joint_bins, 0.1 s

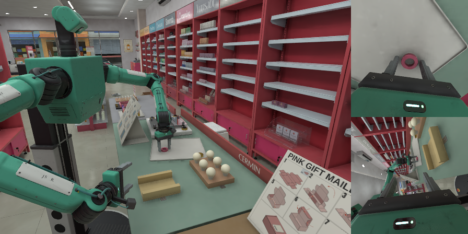R joints 54 86 -98 105 3 56 -46, 412 -351 183, 22 96 -16, 0 -16 -99, 74. L joints 73 44 -112 110 65 -63 22, 465 205 18, 0 0 -100, -79 -61 0, 59. Torso joints 753. Base. Camera 646 -1005 618, -8 95 -30, 100 8 -2

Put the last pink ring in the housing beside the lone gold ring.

128 128 128 128 128 128 128 172 128 128 128 128 128 128 128 43 128 128 128 128
